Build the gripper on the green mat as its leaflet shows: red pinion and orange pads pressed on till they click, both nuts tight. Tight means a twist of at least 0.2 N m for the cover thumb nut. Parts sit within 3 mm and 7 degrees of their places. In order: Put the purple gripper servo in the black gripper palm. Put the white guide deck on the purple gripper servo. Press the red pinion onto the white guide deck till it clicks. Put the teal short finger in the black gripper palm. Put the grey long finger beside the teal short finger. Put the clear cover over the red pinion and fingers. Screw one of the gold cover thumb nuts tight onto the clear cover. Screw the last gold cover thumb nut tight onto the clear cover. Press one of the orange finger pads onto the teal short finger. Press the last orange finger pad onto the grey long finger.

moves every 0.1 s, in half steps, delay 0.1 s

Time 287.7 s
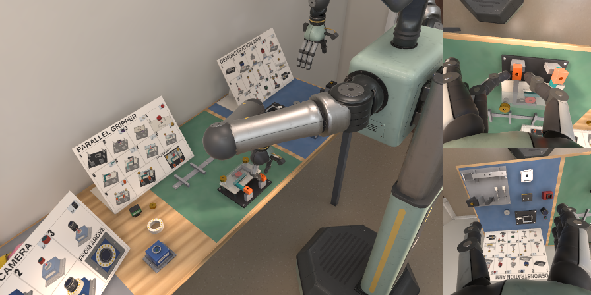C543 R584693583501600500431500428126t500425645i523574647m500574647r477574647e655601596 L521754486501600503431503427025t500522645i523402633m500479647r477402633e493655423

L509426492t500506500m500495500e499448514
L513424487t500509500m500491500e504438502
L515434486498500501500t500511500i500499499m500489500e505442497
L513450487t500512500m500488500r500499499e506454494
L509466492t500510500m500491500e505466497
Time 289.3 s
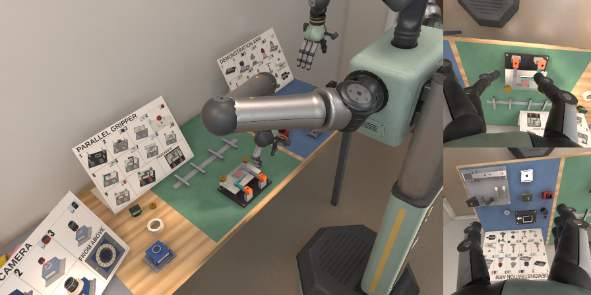C543 R584693583501600500431500428126t500425645i523574647m500574647r477574647e654600596 L525734483500600500431500427059t500539645i523398629m500463647r477397629e494638422

done
